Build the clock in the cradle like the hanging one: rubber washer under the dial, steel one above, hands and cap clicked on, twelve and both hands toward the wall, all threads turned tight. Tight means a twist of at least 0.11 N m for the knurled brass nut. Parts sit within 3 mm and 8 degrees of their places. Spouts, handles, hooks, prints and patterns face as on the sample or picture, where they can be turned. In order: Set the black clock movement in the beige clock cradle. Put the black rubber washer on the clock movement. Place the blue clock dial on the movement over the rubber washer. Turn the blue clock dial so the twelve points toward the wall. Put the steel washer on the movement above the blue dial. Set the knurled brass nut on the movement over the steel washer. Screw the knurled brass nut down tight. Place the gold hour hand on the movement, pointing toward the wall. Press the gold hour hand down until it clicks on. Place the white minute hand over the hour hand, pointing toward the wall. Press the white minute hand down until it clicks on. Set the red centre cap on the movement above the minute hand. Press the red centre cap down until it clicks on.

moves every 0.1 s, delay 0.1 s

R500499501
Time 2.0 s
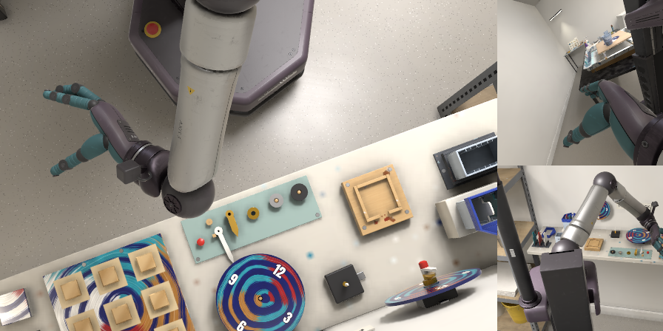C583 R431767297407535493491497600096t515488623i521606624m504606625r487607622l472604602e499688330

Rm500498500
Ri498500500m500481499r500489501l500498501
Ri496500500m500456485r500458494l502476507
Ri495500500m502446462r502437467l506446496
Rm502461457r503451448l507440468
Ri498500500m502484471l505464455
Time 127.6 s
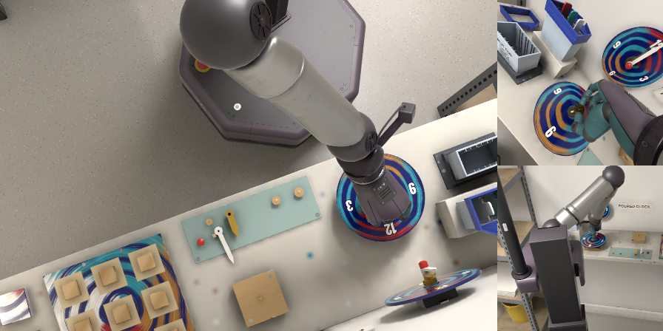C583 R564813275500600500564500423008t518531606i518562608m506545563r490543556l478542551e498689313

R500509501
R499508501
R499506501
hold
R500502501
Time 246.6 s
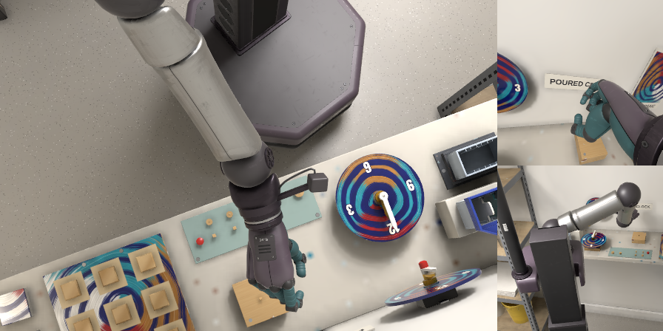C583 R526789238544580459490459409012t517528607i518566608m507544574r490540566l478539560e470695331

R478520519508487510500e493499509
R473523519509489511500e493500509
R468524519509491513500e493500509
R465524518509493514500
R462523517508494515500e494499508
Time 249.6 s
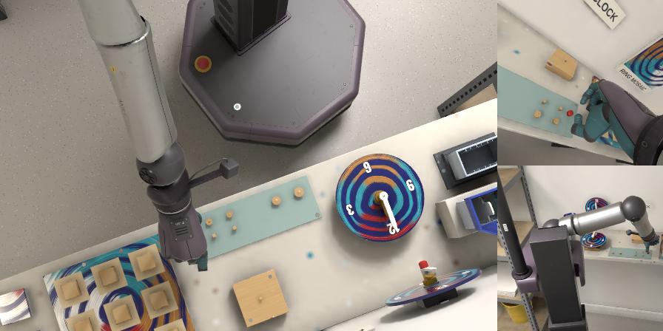C583 R482819256501600494522494403012t517528607i518566608m507544574r490540566l478539560e460703342

R500500501
R500500501
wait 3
R501505501
R501511500
R502519500
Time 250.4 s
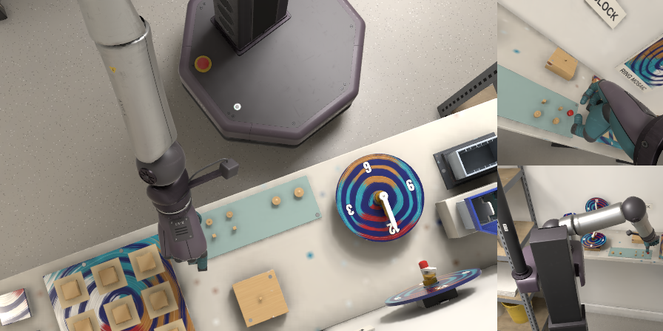C583 R482820256502600494522494403012t517528607i518566608m507544574r490540566l478539560e459705342

R501524500
R501522501
R500516501
R501508500
R501504500
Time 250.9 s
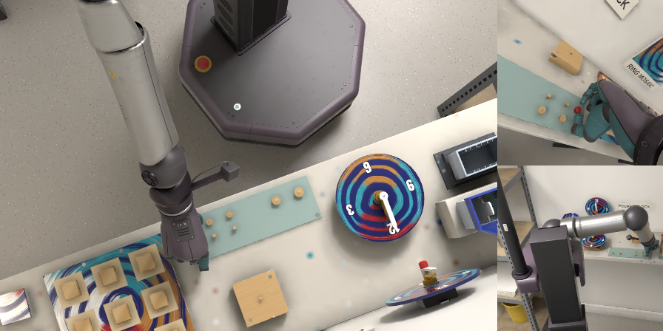C583 R482828256502600494522494403012t517528607i518566608m507544574r490540566l478539560e456714343

R501503500
hold
hold
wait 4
Rt500505500i500495500
hold
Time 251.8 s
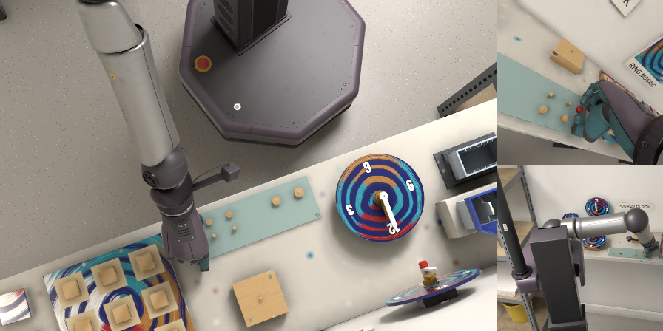C583 R482830256502600494522494403012t517528607i518566608m507544574r490540566l478539560e456715343

Ri501495500
Ri501495500
Rt501501500i501495500
Rt501498499i500499499
Rt501500498i500498498m500500499r500501499l501500499
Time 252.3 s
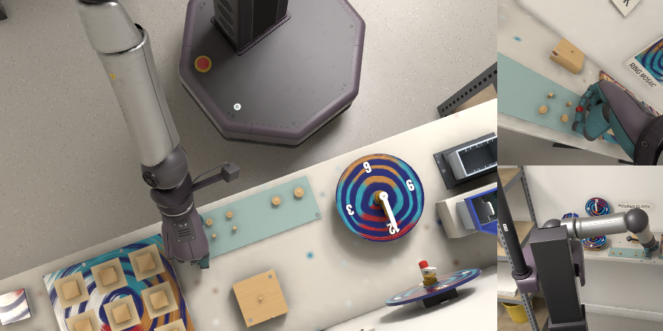C583 R482830256502600494522494403004t517532607i519558609m507544574r490540566l478539560e456715343

Rt500502498i500498498m500500497r500500497l501500497
R501498501t500504499i501497499
R501495501m500500497r500500497l501500497
R501490501i501496499m500500497r500500497
R500484501t500503499m500500497r500500497l500500498
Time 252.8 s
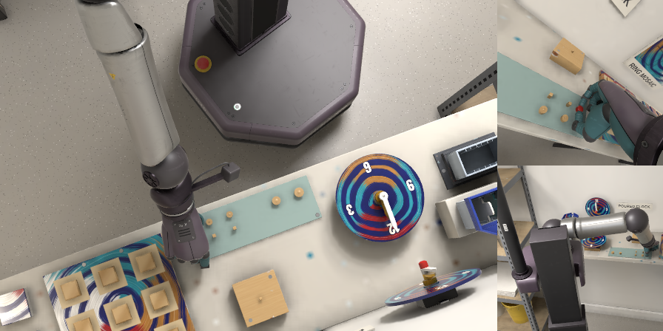C583 R482829256501600494522494403003t518533606i519558608m507544570r490540562l479539556e456714343

R500481501m500500497r500500497l500500498
R500481501501500500500m500500497r500501498l500501498
R501486501
Rm500500498r500501499l500501499
hold
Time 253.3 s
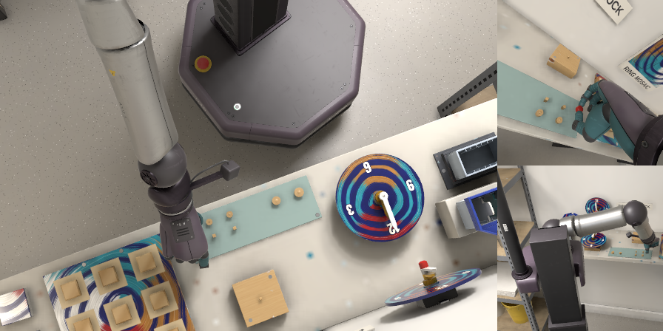C583 R482823256502600495522494403003t518534606i519558608m507544566r490540559l479540553e459705341

hold
Rr499501499l500501499
hold
R502499501
R506498502500502500500
R512496504500504500500e486516517
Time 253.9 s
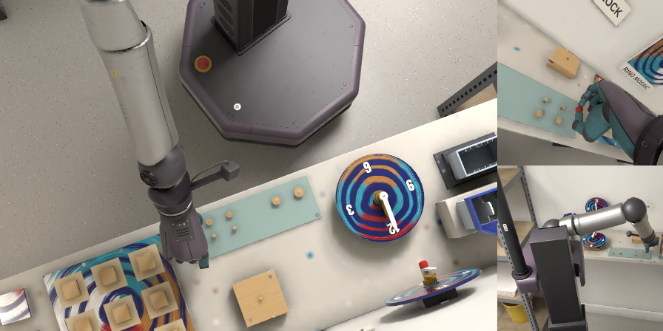C583 R483822256501600495522495403003t518534606i519558608m507544565r490542558l478542552e459705341

R523493507500507500500e478530528
R534490510500510500500e475541534
R546485513499515500500e478549532
R555482515499518501500e487550519
R561479516499520501500
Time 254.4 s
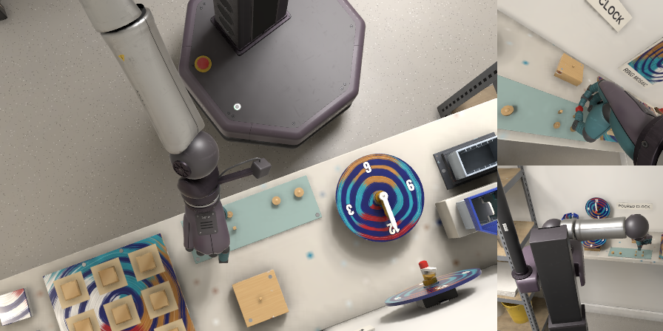C583 R496819260501600495507495400003t518534606i519558608m507544565r490542558l478542552e451721353

R564478516499521501500
R565479517499522500500
R565480517500522500500
R565480518500522500500e528524453
R565480518500521501500e536522446
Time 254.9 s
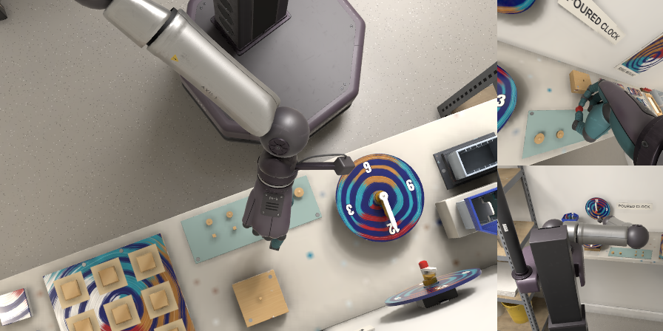C583 R522810266499600494477494403003t518534606i519558608m507544565r490542558l478542552e456733343

R566481519500521501500e544522442
R566484519500521501500e554518438
R566488520501522500500e563503435
R565492519501521501500e574487434
R560496517501520501500e574476441
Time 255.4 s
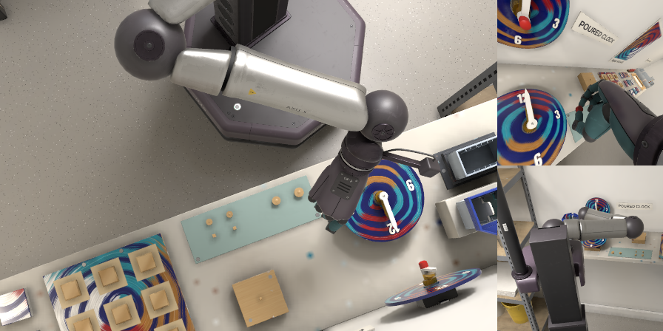C583 R549804272498600495450495414003t518534606i519558608m507544565r490542558l478542552e477738318

R552498515500516501500e570474453
R536501511500512500500e551480470
R521502507e533485483
R509503504500504500500e518487491
R504502502e511486494
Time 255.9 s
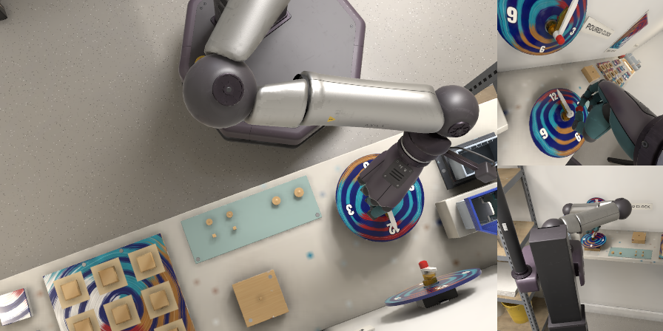C583 R563805276496600496437494423003t518534606i519558608m507544565r490542558l478542552e496730305

R502501501i500495497r500501500e508485495
Re505488497
hold
R500500501
hold
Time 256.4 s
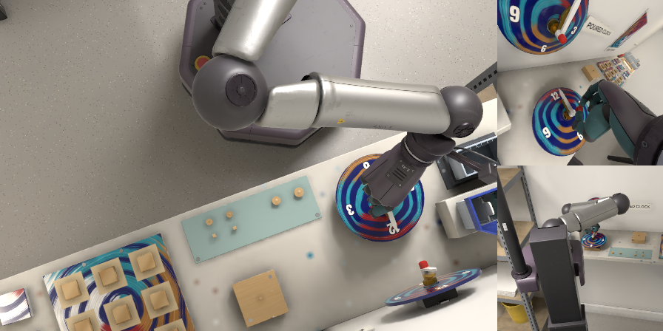C583 R564805276496600496436494423003t518534606i518558608m507544565r490542558l478542552e499726303

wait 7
R500501501
R500502502
R500505502
R499506502
R499508501
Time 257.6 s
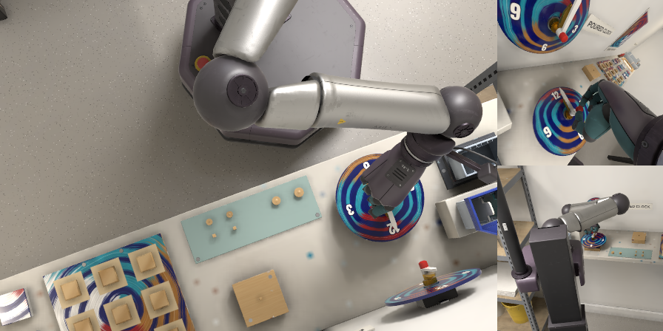C583 R564807276496600496436494423003t518534606i518558608m507544565r490542558l478542552e499727303

R499508501
R500507501
R500506501t499502499
hold
R500502501
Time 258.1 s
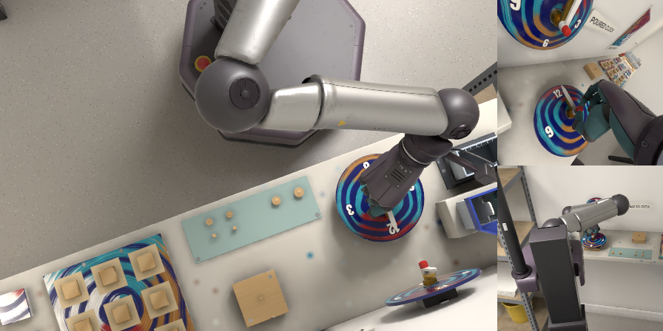C583 R564810276496600496436494423003t517534606i518558608m507544565r490542558l478542552e500728303

R500501501
hold
hold
hold
hold
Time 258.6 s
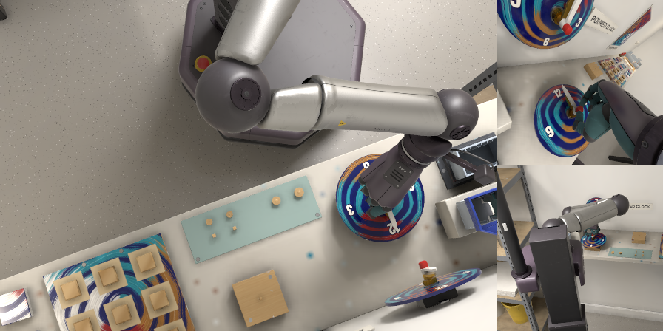C583 R564810276496600496436494423003t517534606i518558608m507544565r490542558l478542552e500728303

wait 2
Rt500501500i500498499
Rt500500499i500499500
Rt500498500i500502500
Rt500495501i500504499
Rt500495500i500505499
Rt500498500i499504500m500500501r500499501l500499501
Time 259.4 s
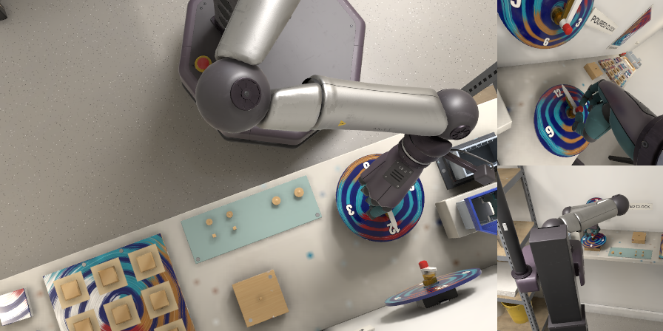C583 R564810276496600496436494423008t517530607i518561607m507544565r490542558l478542552e500728303

Rm500499505r500500503l501498503
Rm500500506r500500504l500499502
R499498501501500499500i500501500m500500506r500500504l501498503
R499495501502500498500m500500504r500500503l501498503
R499492501503500497500m500500503
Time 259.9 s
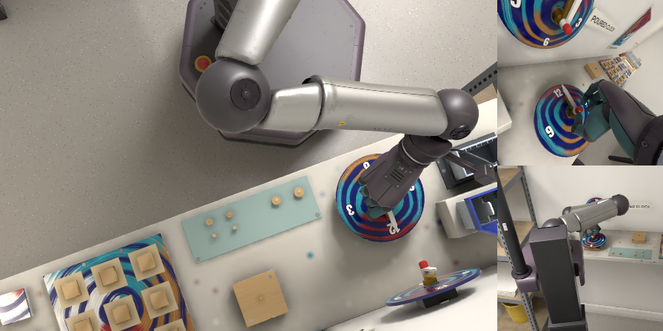C583 R564810276496600496436495423010t517529607i518565607m507544572r490542562l479539556e499728303

R500492501r500500502l500500502
R500493501502500498500
R500495501
R500496501501500499500r500499501l500501501
R500497501501500499500
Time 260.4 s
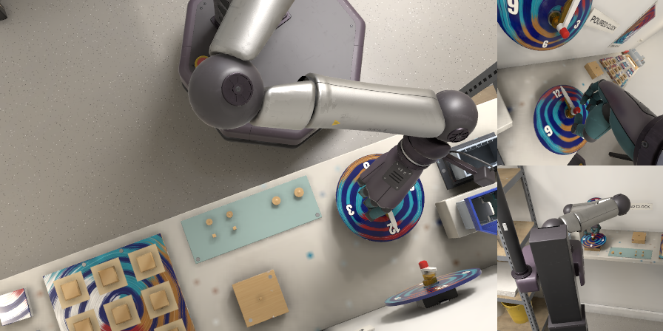C583 R564807276499600499436499423011t517529607i518565607m507544574r490542565l479539558e497726304

Rr500499501
hold
R499499501
hold
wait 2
R500499501
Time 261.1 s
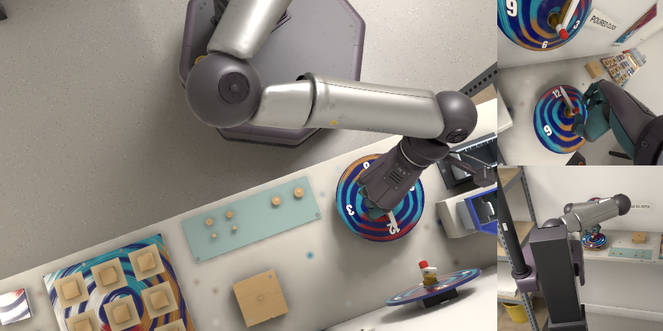C583 R564807276500600500436500423011t517529607i518565607m507544574r490540566l478539559e497726304

Rt500505500i500495501
hold
Ri501495500
Ri501494500
Ri501494500
Rt500502500i500495500
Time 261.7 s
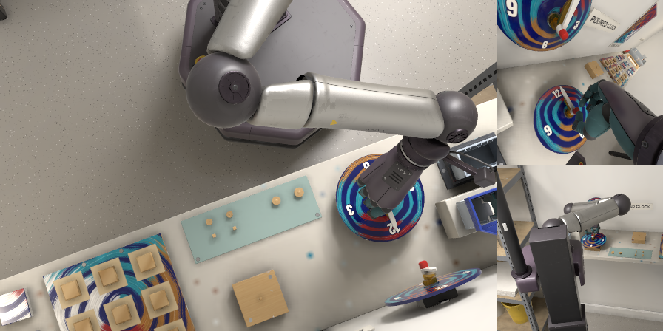C583 R564807276500600500436500423002t517534607i519557608m507544574r490540566l478539559e497726304

Rt500503500i500495499
Rt500503500
Rt500504500
hold
Rt500504500i500499500
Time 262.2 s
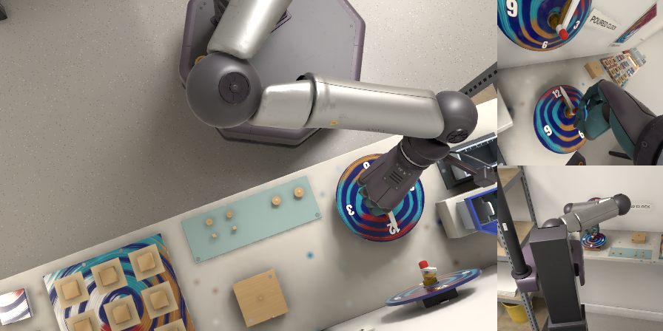C583 R564807276500600500436500423000t517539607i519552608m507544574r490540566l478539559e497726304

R499500501t500502499i500499500
R499501500t502508495i502492495m500500499r500500499l501500499
R499504500t502513491i503487491m500500497r500500497l501500497
R499506500t502508495i502492495
R500508501t501502499i501498499m500500497r500500497l501500497
R500508501t500500499i500499499m500500497r500500497
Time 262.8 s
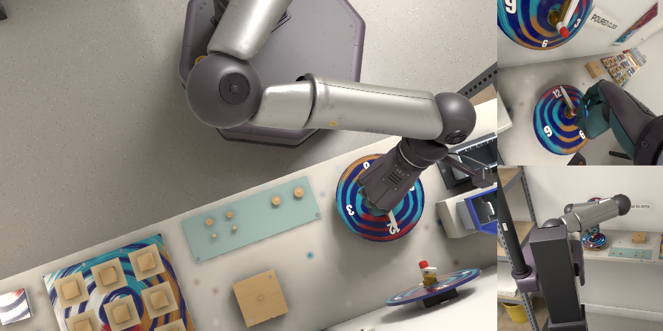C583 R564808276500600500436500423000t517540606i519550607m507544571r490540563l479539556e497727304

R500510501t502513492i503489492m500500497l500500498
R500512501t504524483i505479483m500500497r500501498l500501498
R500514501t506530475i507474475m500500497r500501498
R500515501i507474476m500500497r500501497l500501498e500512500
R500515501m500500497e500512500
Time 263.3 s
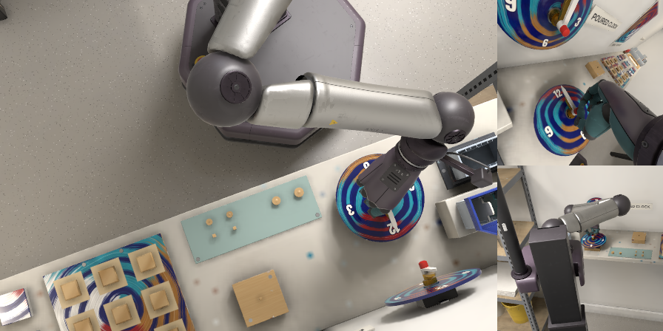C583 R564809276501600499436499423000t517541604i520551605m507544566r490541559l479540553e497727304

R500515501i507473477m500501498r500501498l500501498e500512500
Rt507528477m500501498e502506499
Rt506528477r499501499
Rr499501499
hold
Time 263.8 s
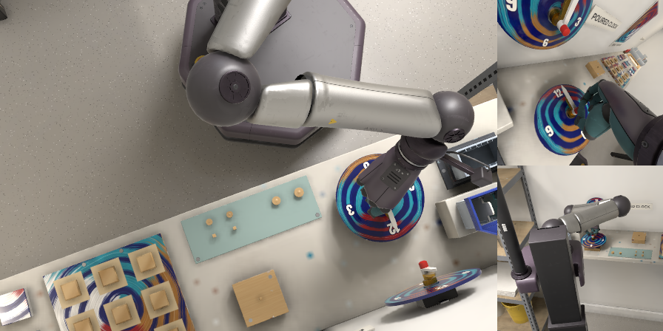C583 R564809276501600499436499423000t517542603i520552605m507545563r490543556l478542551e497728304

R499513501r500501499
R499510501
R499506501
R499503501
R499501501
Ri507472476
hold
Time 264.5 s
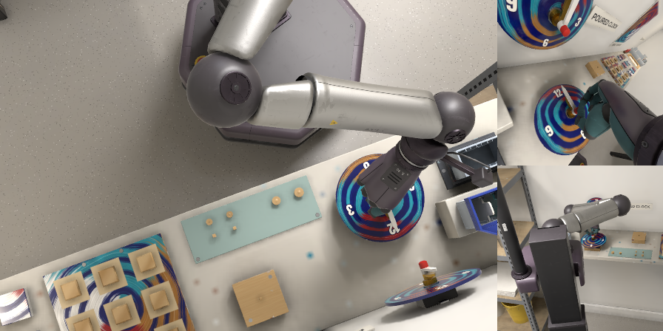C583 R564809276500600499436500423000t517543605i519552606m507545563r490543556l478541551e497727304

Ri507472475
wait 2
R499499501t506524478i506474478m500500501r500500501
R499495501t503513491i503487490m499499505r500498504l500499501
R499488501t501495501i499505500m499499509r500497508l501498506e496497501
R500482501t500487501i498513501m500499509r500499505l501498507
R500482501t500487502m500500506r500500503
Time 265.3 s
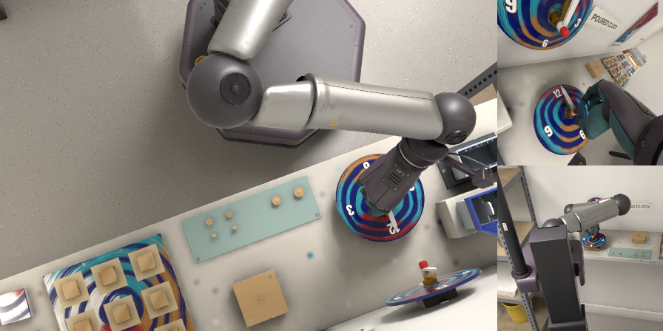C583 R564807276500600500436500423000t517541605i519554606m506543570r490540562l479540555e496726304

R500486501t500491501r500500502l500500503
R499491501r500500502
Rr500500502
R500497501
R500498501
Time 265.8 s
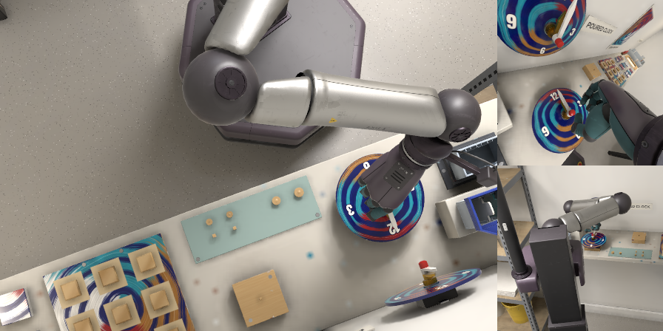C583 R564802276500600500436500423010t517529606i518565608m506544574r490541565l479539559e496724305

hold
hold
hold
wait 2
R500495501t499489501i499512500
R499490502t496481509i498518508
